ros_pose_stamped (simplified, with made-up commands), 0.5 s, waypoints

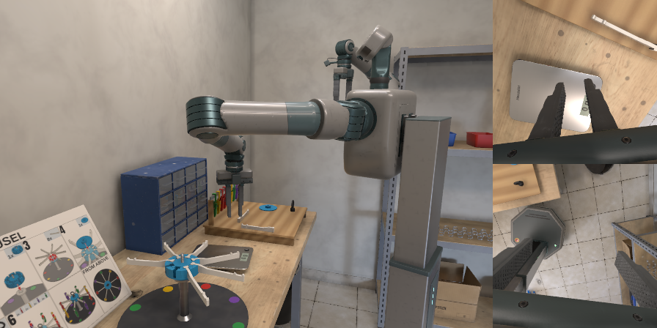R 338 -353 548, 0 0 -100, 0 -100 0, 128. L 447 325 148, 0 1 -100, -62 -78 0, 30. Base. Camera -336 1221 571, 62 -76 -19, -78 -63 0
right_pose: {position: {x: 0.3378, y: -0.3526, z: 0.5481}, orientation: {x: -1.000, y: 0.000, z: 0.001, w: 0.000}}
right_gripper: {position: 0.1280}
left_pose: {position: {x: 0.4473, y: 0.3252, z: 0.1477}, orientation: {x: -0.944, y: 0.329, z: 0.003, w: 0.002}}
left_gripper: {position: 0.0300}
base: {forward: 0.0000, left: 0.0000, turn_left: 0.000}

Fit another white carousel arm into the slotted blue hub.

right_pose: {position: {x: 0.3378, y: -0.3542, z: 0.5477}, orientation: {x: -1.000, y: 0.000, z: 0.001, w: 0.001}}
left_pose: {position: {x: 0.5579, y: 0.1492, z: 0.1099}, orientation: {x: -0.828, y: 0.561, z: -0.001, w: 0.001}}
base: {forward: -0.0001, left: 0.0001, turn_left: 0.000}
